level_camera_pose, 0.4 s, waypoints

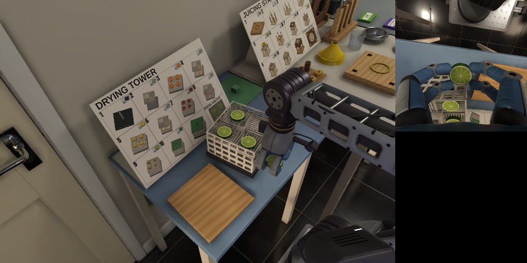R 148 637 459, 0 100 1, -57 1 -82, 28, tips 18 -23 130, 18 21 130, -18 22 130, -18 -23 131. Camera 1538, -7 73 68, 100 9 0
R537659365500600501443501418028t500500500i500500500m500500500r500500500

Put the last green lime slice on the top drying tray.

R535649384506599509448511415013t500501500i500495498m500495498r500506497
